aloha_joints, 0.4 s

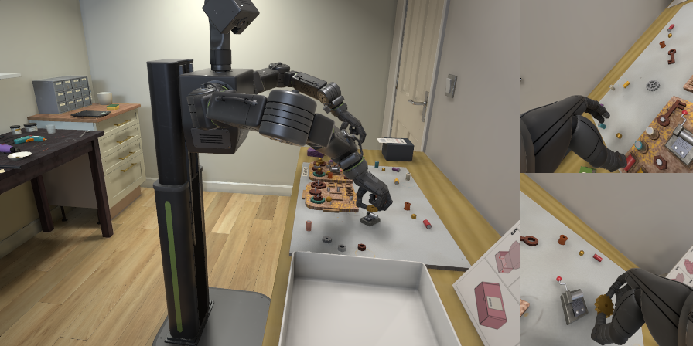R joints 100 49 -120 119 43 -66 98, 510 -189 883, 1 0 -100, 98 -19 1, 15, tips 14 19 91, 14 56 92, 5 37 53, -8 34 48, -18 34 44. L joints 110 75 -117 124 62 -53 49, 481 280 948, 0 0 -100, -99 17 1, 58, tips 13 -4 105, 20 -75 106, 5 -75 106, -8 -33 55, -18 -33 49. Torso joints 693. Base. Camera 348 -1101 1314, -15 93 -35, 99 16 0
[1.916, 1.318, -2.049, 2.165, 1.086, -0.926, 0.851, 0.73, 0.013, -0.004, 0.105, 0.020, -0.075, 0.106, 0.005, -0.075, 0.106, -0.008, -0.033, 0.055, -0.018, -0.033, 0.049, 1.744, 0.851, -2.100, 2.083, 0.755, -1.160, 1.710, 0.19, 0.014, 0.019, 0.091, 0.014, 0.056, 0.092, 0.005, 0.037, 0.053, -0.008, 0.034, 0.048, -0.018, 0.034, 0.044, 0.693, 0.000, 0.000, 0.000]

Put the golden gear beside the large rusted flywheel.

[1.917, 1.319, -2.048, 2.166, 1.087, -0.926, 0.849, 0.72, 0.013, -0.004, 0.105, 0.021, -0.075, 0.105, 0.005, -0.075, 0.106, -0.008, -0.034, 0.055, -0.018, -0.033, 0.049, 1.798, 0.556, -2.119, 2.219, 0.810, -1.330, 2.024, 0.00, 0.013, 0.023, 0.088, 0.016, 0.046, 0.088, 0.005, 0.038, 0.053, -0.009, 0.036, 0.047, -0.018, 0.035, 0.042, 0.692, 0.000, 0.000, 0.000]
